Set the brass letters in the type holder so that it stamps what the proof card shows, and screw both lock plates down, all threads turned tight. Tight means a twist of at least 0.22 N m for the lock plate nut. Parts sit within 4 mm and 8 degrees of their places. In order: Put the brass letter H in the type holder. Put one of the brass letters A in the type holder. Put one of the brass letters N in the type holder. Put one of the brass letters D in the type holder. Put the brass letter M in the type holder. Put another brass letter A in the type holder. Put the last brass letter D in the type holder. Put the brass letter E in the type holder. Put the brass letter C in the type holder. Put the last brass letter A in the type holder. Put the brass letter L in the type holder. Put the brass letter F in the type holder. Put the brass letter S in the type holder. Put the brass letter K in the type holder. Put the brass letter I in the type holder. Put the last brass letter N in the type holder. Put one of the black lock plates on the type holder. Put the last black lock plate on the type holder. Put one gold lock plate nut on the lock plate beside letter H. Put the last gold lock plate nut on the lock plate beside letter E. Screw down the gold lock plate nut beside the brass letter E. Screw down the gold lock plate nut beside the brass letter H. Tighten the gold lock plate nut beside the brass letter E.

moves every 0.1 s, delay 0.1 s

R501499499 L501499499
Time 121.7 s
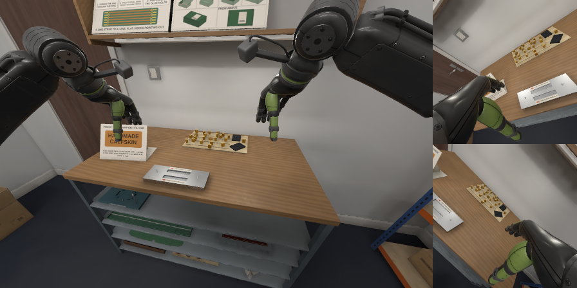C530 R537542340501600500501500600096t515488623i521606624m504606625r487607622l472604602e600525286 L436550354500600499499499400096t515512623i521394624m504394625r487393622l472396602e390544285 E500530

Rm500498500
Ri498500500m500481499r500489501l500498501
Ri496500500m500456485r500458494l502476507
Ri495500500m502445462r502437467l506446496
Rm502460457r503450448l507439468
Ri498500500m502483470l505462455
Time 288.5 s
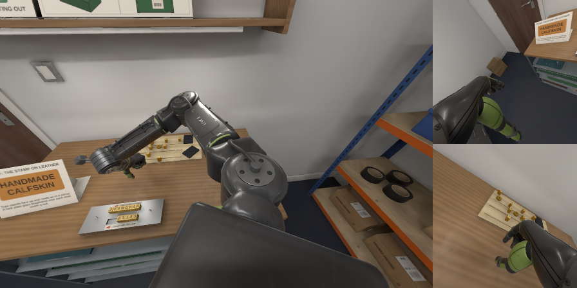C542 R412634352492600501501499600021t515522625i515572625m506543574r490540566l478539559e481559353 L393556176501600500593499464096t515512623i521394624m504394625r487393622l472396602e439552110 E430542

R498500559500504504500
R498500559500504504500
R498501558500504504500
R499501559501504504500
R498500558501504504500e494505498
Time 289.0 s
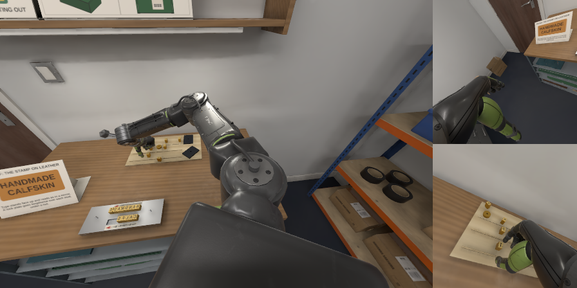C542 R411636385485599501508500600021t515522625i515572625m506543574r490540566l478539559e488561356 L393556176501600500593499464096t515512623i521394624m504394625r487393622l472396602e440552109 E430542

R498501553501503503500e489505495 Le500500500
R497500547501503503500e485509493
R498499534500503503500e487507493
R499500520
R499499508
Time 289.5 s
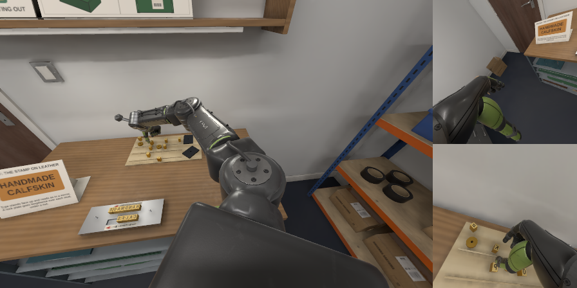C542 R410636410481598502514500599021t515522625i515572625m506543574r490540566l478539559e483565353 L393556176501600500593499464096t515512623i521394624m504394625r487393622l472396602e440552109 E430542

R500499502
hold
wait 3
R500499498
hold
hold
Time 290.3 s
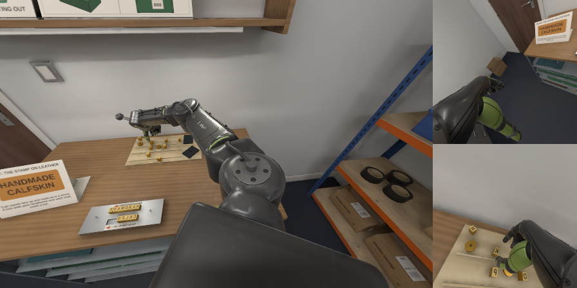C542 R410636411481598503514500599021t515522625i515572625m506543574r490540566l478539559e482565352 L393556176501600500593499464096t515512623i521394624m504394625r487393622l472396602e440552109 E430542

hold
R499507500t500506499i500496500
R496514500500499501500
R496516500t500506500i500496500
R499513500i499496500
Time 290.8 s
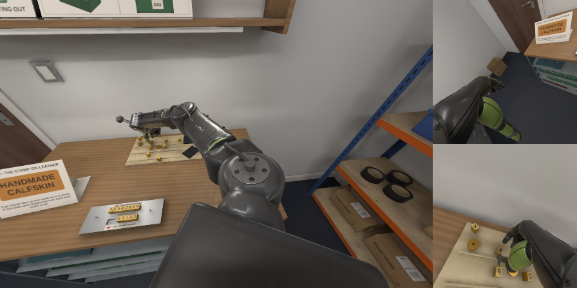C542 R408640411480598502513500599014t515527624i515569625m506543574r490540566l478539559e480568351 L393556176501600500593499464096t515512623i521394624m504394625r487393622l472396602e440552109 E430542

R501508499t500503500i500496500
R501503500t500504500i500496500
Rt500504500i500495500
Rt500504500
R501498499t500504500i500495500
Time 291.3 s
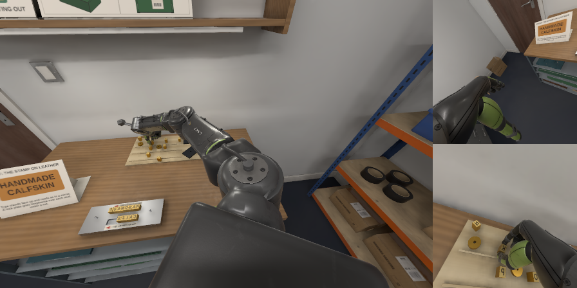C542 R408644411480598502513500599007t515532625i515563626m506543574r490540566l478539559e478571350 L393556176501600500593499464096t515512623i521394624m504394625r487393622l472396602e440552109 E430542

R501497499t500503499i500497499
R501492499t500507498i501492498m500500498r500500498l501500498
R501486499t501511496i502489496m500500497r500500497
R501478495501500500500m500500497r500500497l501500497
R501472487501499500500t501512496i502488496m500500497r500500497
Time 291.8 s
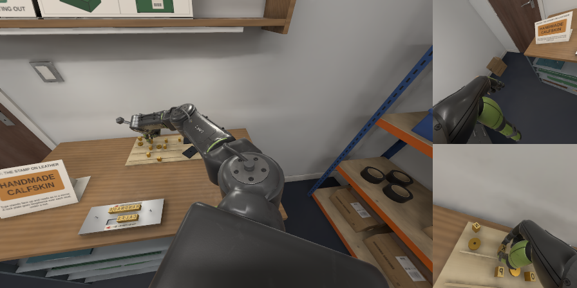C542 R408640410480598503513500599005t515533624i516561625m506544572r490540564l479539558e479569351 L393556176501600500593499464096t515512623i521394624m504394625r487393622l472396602e440552109 E430542

R502477473501498500500m500500497r500500497l501500498e517481510
R503487460502498500500m500500497r500500497l500500498e516483508
R502493451502497499500 Le500500500
R502496447502497499500m500500497r500501497l500500498
R503498444502496499500e504496502
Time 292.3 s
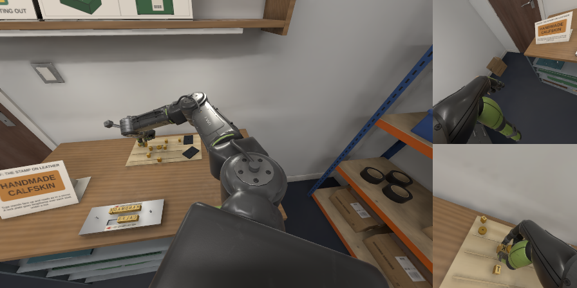C542 R408632391480598506509496600004t515533624i516561625m506544568r490540560l479539554e487561355 L393557176501600500593499464096t515512623i521394624m504394625r487393622l472396602e440552109 E430542

R502497442502496500500t502512497m500500497r500501498l500501498e499494500
R502499440502496500500e492496497
R502500439502496499500m500501498r500501498
R502499439502496499500
R502501438502496500500m500501498r499501499l500501499
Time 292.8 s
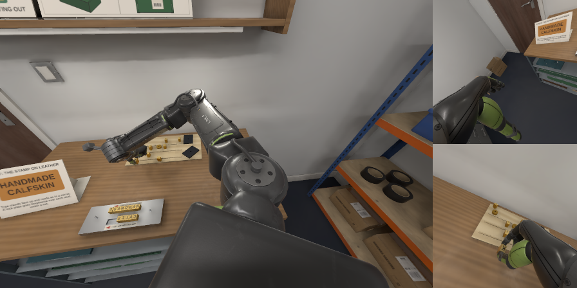C542 R409631360480598509501491600005t515533624i516561625m506545564r490541557l478540552e486559355 L393556176501600500593499464096t515512623i521394624m504394625r487393622l472396602e440552109 E430542

R502501439503497500500e473504486
R502500440503497500500e471502484
R502500441502496500500r500502499l500501499e470505481
R503501443502496499500e469507478
R503500447502497500500e469508475
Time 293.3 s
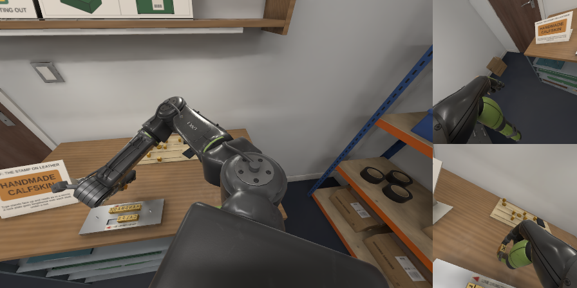C542 R409632327478597513495486599005t515533624i516561625m506545562r490543556l478542551e472561348 L393557176501600500593499464096t515512623i521394624m504394625r487393622l472396602e440552109 E430542

R502501451502497500500e472509475
R502503456502497500500e474509474
R503505462501497500500e478509475
R502509475
R501514487500499500500
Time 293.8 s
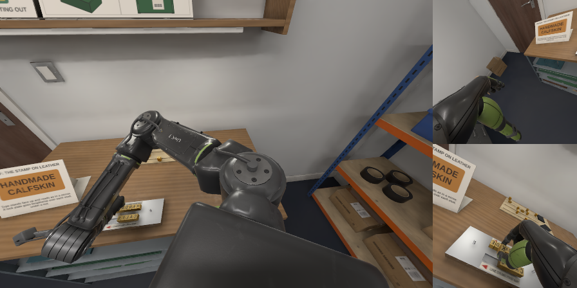C542 R409633303477596515489482598005t515533624i516561625m506545562r490544555l478542551e457566334 L393556176501600500593499464096t515512623i521394624m504394625r487393622l472396602e440552110 E430542

R501513495
R502508499
hold
hold
hold
hold
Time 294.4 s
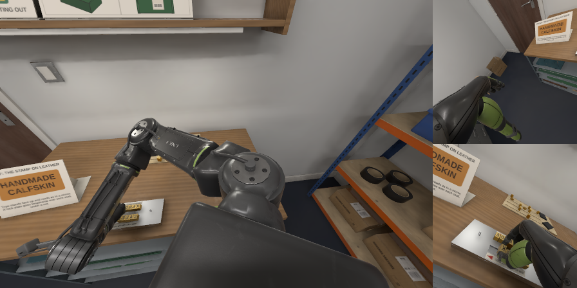C542 R410638301477596515489482598005t515533624i516561625m506545562r490544555l478542551e455570331 L393556176501600500593499464096t515512623i521394624m504394625r487393622l472396602e440552110 E430542

R501499501
R501499502
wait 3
R502500501500500499500
R503502501500501497500
R503503501500501496500
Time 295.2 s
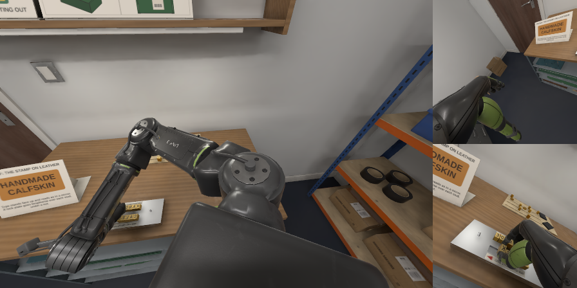C542 R410638301478596515489482598005t515533624i516561625m506545562r490544555l478542551e456570331 L393556176501600500593499464096t515512623i521394624m504394625r487393622l472396602e440552110 E430542

R502503500
R502502500
R502501499
R501500498
R501499499499500500500
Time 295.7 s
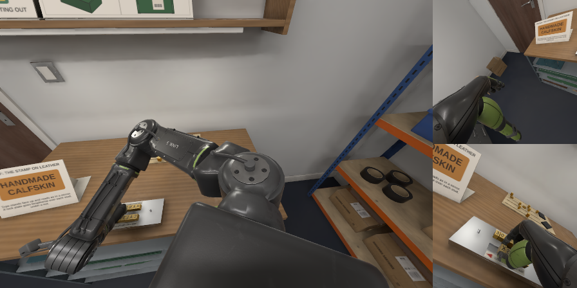C542 R410640301482597515489483598005t515533624i516561625m506545562r490544555l478542551e455571331 L393556176501600500593499464096t515512623i521394624m504394625r487393622l472396602e440552110 E430542

R501500500496500499500
R502501502493500499500
R502501504492500499500
R503502504492500499500
R503501504493500499500
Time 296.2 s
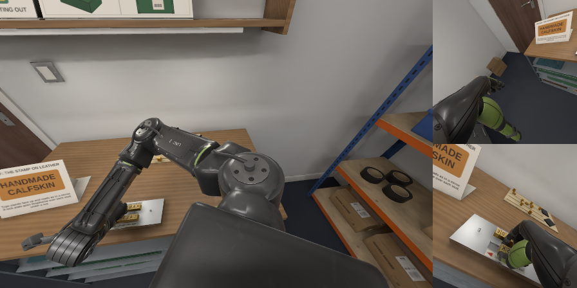C542 R411641301483598507489491599005t515534624i516561625m506545562r490544555l478542551e458571334 L393556176501600500593499464096t515512623i521394624m504394625r487393622l472396602e440552110 E430542

R502500503496500500500
hold
hold
Rt501508498i501493498
R501500500t500502500i500498500
R501499499t500498500i500502500
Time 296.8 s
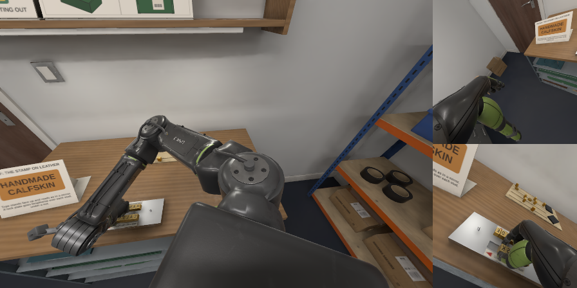C542 R411642302484599501489497599005t515533625i516562625m506545562r490544555l478542551e460571336 L393556176501600500593499464096t515512623i521394624m504394625r487393622l472396602e440552110 E430542

R501498497t500497500i500503500e497496498
R501493497t500492500i500506500m500500501r500499501l500500501
R502487501500499500500t500490500i500510500m500499505r500498504l501498504
R504484514500494498500i500508500m500499506l501497504
R506483528500487497500t500496500i500502500m500500506r500498506l500499503
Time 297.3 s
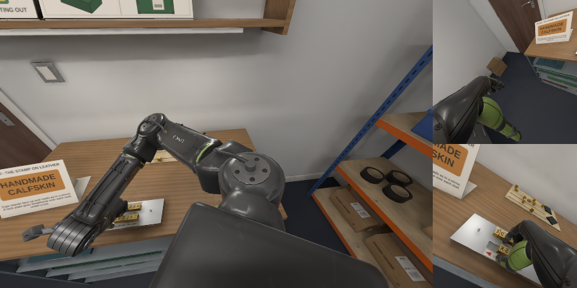C542 R411638302484599500487497599019t515524625i515571626m506544565r490542558l478541553e460569336 L393557176501600500593499464096t515512623i521394624m504394625r487393622l472396602e440552110 E430542

R509488540500481496500t500499500m500500506r500499504l500500502
R510494547501478495500m500500505r500500504e544481534
R510498551502476494500m500499504r500500502l501500502e548482531
R511499553503474494500m500500502r500500502e551485527
R511500554504473494500m500500501r500500502l500500502e555490523
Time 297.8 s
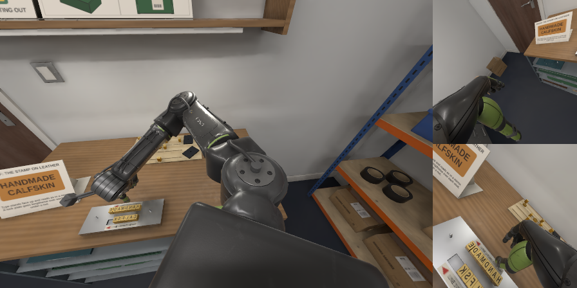C542 R416635325495600498450499587021t515522625i515571626m506544573r490541564l478540556e480559352 L393556176501600500593499464096t515512623i521394624m504394625r487393622l472396602e440552109 E430542

R511499555504473495500r500500502e553493517
R512500555504473496500l500500502e550495512
R512501555505472496500e545496508
R512501555506472496500
R512501553506473497500l501499501
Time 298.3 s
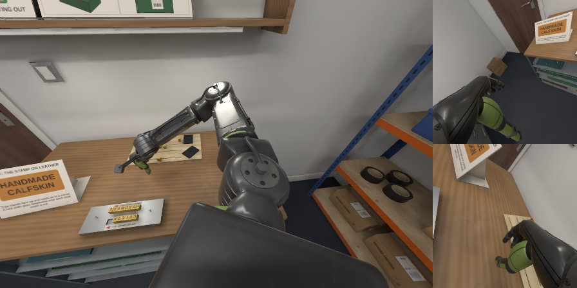C542 R423635355504600506414501550021t515522625i515571626m506544574r490541566l478540559e507555360 L393556176501600500593499464096t515512623i521394624m504394625r487393622l472396602e439552109 E430542

R511501549506475498500
R510500544506478499500
R507499533505483500500e510505501
R505499521504489500500e507507501
R503499510502494500500
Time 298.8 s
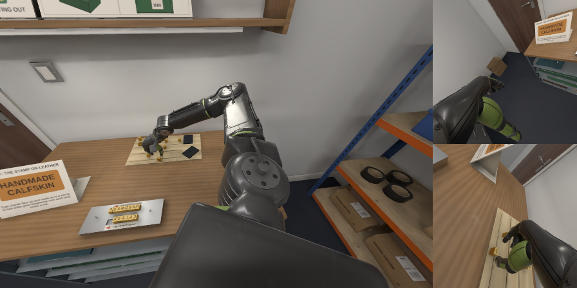C542 R428636378503599516401501513021t515522625i515571626m506544574r490541566l479539560e518556361 L393556176501600500593499464096t515512623i521394624m504394625r487393622l472396602e439552109 E430542

hold
hold
hold
hold
hold
R501499498
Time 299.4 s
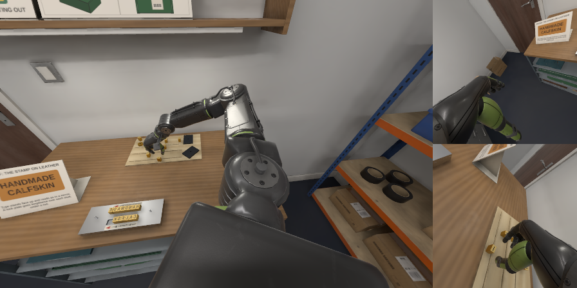C542 R428636380503598517400501510021t515522625i515571626m506544574r490541566l479539560e519557361 L393556176501600500593499464096t515512623i521394624m504394625r487393622l472396602e440552109 E430542

hold
hold
hold
R500507497t500506500i500494500
R500515494
R500517495t500506500i500494500
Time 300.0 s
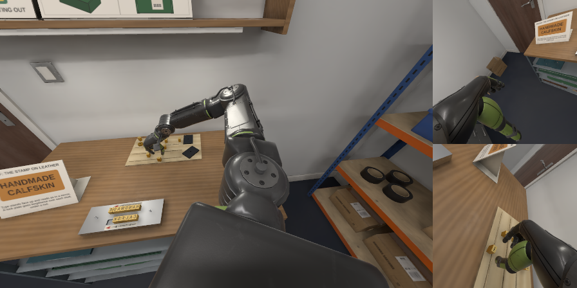C542 R428638379503598517401501510019t515523625i515570626m506544574r490541566l479539560e518557361 L393556176501600500593499464096t515512623i521394624m504394625r487393622l472396602e440552109 E430542

R500514497t500505500i500494500
R501508498500501500500t500505500i500494500
R501502499t499505500i500493500
Rt500505500i500497500
R501499500t500504498i501495498
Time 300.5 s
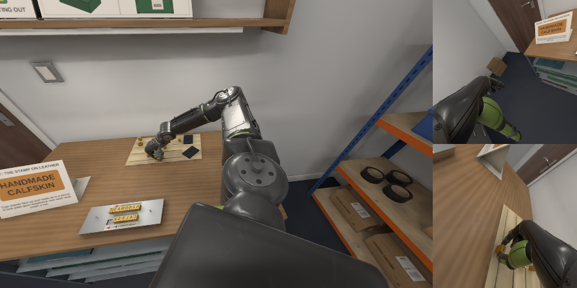C542 R428644378503598517401501511007t515531625i515561626m506544574r490541566l479539560e516559361 L393556176501600500593499464096t515512623i521394624m504394625r487393622l472396602e440552109 E430542

Rt501508497i502490496m500500498r500500498l500500498
R501498500t501512496i502487495m500500497r500500497
R501492500m500500497l501500497
R500485499i501489497m500500497r500500497
R499476494500502500500m500500497r500500497l501501497
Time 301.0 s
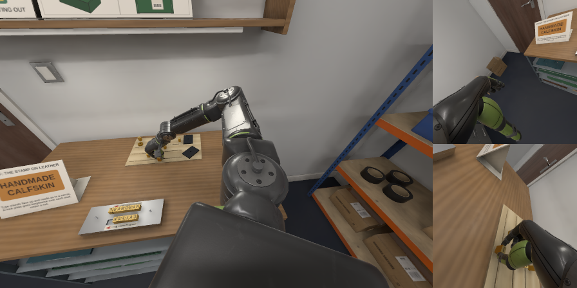C542 R428643378503598517401501511006t515531624i516559625m507544571r490540564l479539558e517559361 L393556176501600500593499464096t515512623i521394624m504394625r487393622l472396602e440552109 E430542

R497471486500506500500m500500497r500500497
R494478472500513501500
R491487459501519502500t502512496i502489496m500500497r500500497l500500498
R487493450501524503500
R484496444502528504500
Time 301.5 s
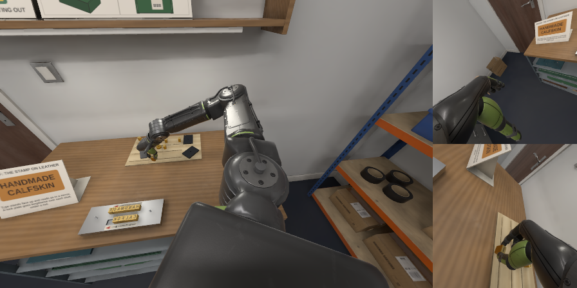C542 R425632367505598517404499529005t515532624i516560626m507544567r490540560l479540554e517557361 L393556176501600500593499464096t515512623i521394624m504394625r487393622l472396602e439552109 E430542

R483498440502530504500t501511497m500500497r500501498l500501498
R483499438502531504500
R483500438503531503500e421509473
R484500437503531502500t501512497m500501499r499501499l500501499e418508461
R484500439503530501500e425511453
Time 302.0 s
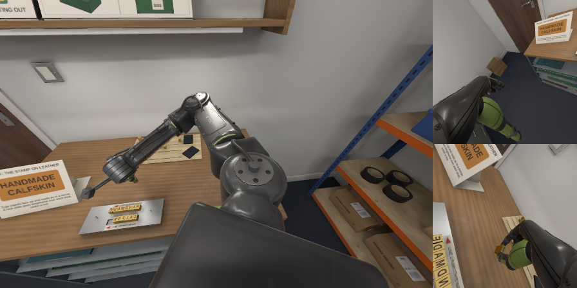C542 R416631335506598519434490575006t515532624i516560625m507544564r490541557l479541551e485562354 L393556176501600500593499464096t515512623i521394624m504394625r487393622l472396602e440552109 E430542

R486501441503529500500e433508446
R487502446503526500500r500502499e441498441
R489504454503523500500e454492444
R492508468502517500500e468495454
R496514482501510500500e483504471
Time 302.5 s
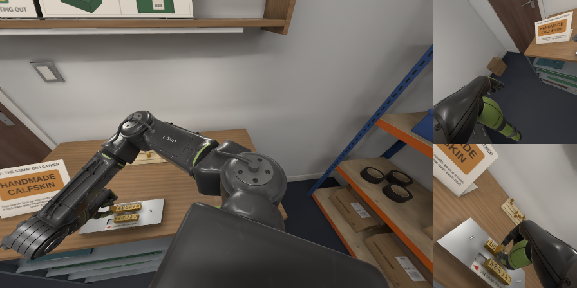C542 R407632305514597520479483596006t515532624i516560625m507545563r490543556l478542551e451563327 L393556176501600500593499464096t515512623i521394624m504394625r487393622l472396602e440552110 E430542

R499513493
R501509499500501500500
R501505501
hold
hold
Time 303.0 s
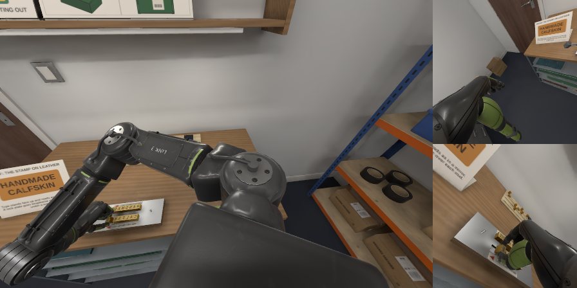C542 R406638300516597520488482598006t515532624i516560625m507545563r490543556l478542551e447565319 L394556176501600500593499464096t515512623i521394624m504394625r487393622l472396602e440552110 E430542

hold
hold
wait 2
R501498502
hold
R501499502
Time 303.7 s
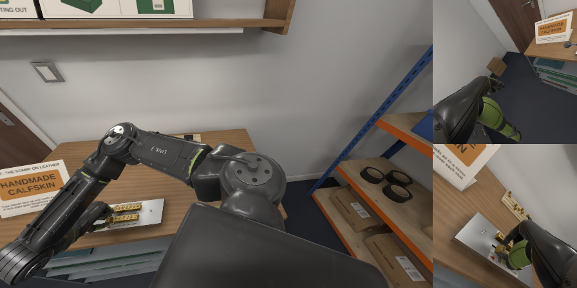C542 R406638301516597520488482598006t515532624i516560625m507545563r490543556l478542551e447565319 L394556176501600500593499464096t515512623i521394624m504394625r487393622l472396602e440552110 E430542

hold
hold
R502500500
R503501501
R504503502500499499500
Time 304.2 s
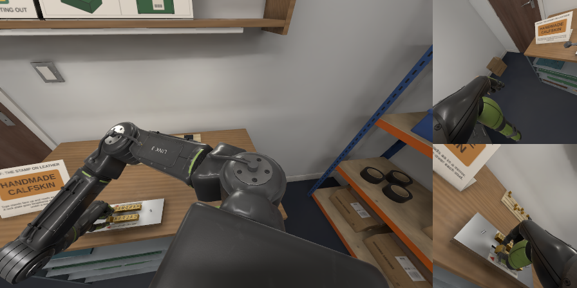C542 R406639301516597520488482598006t515532624i516560625m507545563r490543556l478542551e447565319 L394556176501600500593499464096t515512623i521394624m504394625r487393622l472396602e440552110 E430542

R503503502
R502502501500500499500
R501501500
R501500498
R501500498498500500500
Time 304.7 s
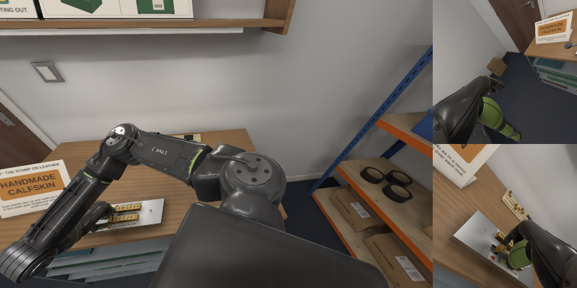C542 R407640301517596520487482598006t515532624i516560625m507545563r490543556l478542551e447566319 L393556176501600500593499464096t515512623i521394624m504394625r487393622l472396602e440552110 E430542

R502501500497500500500
R502501502494500500500e503496507
R502501503492500499500
R502501504491500499500e505493510
R502501505492500499500e504492508
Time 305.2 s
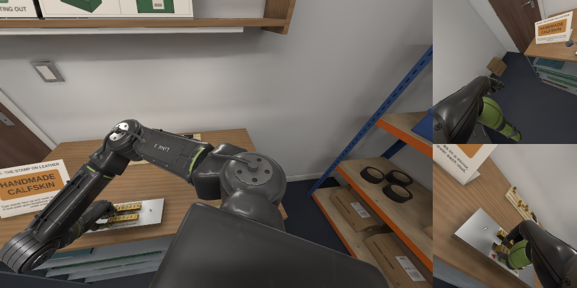C542 R407641301518598511487492599006t515532624i516560626m507545563r490543556l478542551e448565322 L394556176501600500593499464096t515512623i521394624m504394625r487393622l472396602e440552110 E430542

R502500504495500500500e503494506
hold
hold
hold
R501500501t501509497i501491497
Rt500504499i500497499
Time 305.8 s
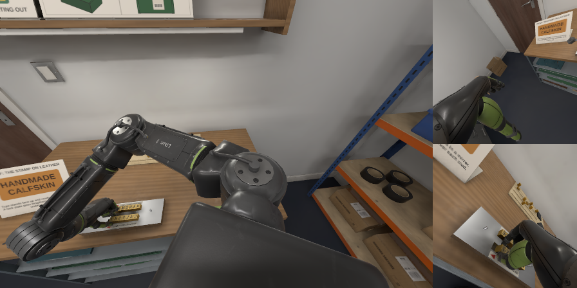C542 R407642302518598505487498599006t516532624i516560625m507545563r490543556l478542551e450563325 L394556176501600500593499464096t515512623i521394624m504394625r487393622l472396602e440552110 E430542

R502500499t500499500i500501500
R502498497t500497500i500503500
R502493498t500495500i500505500
R501485499t500495500i500506500m500500503r500499502l500499501
R501474500500500500500m500499506r500498506l500498505
R504468499m500497506r500498504l500499504e501475501 Le499500500
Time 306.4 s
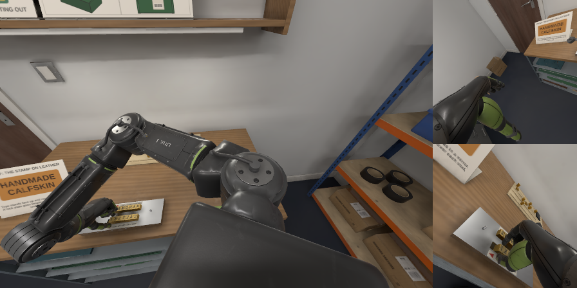C542 R407639301518598505487498599014t516527624i516566626m507545564r490543556l478542551e450561325 L394556176501600500593499464096t515512623i521394624m504394625r487393622l472396602e440552110 E430542

R514471492i499500500m500498505r500498506l501499506e500469499
R524480485t499500500m500499504r500499505e499470495
R524490485l501499504e499480495
R518496490m499500502r500500502
R510499495m499501502r500500501
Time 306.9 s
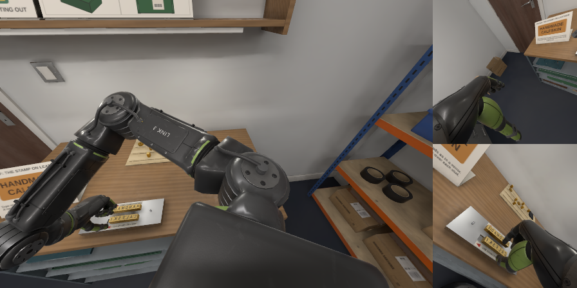C542 R415627296518598505487497599015t515526624i515568626m507543572r490540565l479539558e450548324 L393556176501600500593499464096t515512623i521394624m504394625r487393622l472396602e440553110 E430542

R504500499r500500501
hold
hold
Rm500500501 B500500501
B503501511
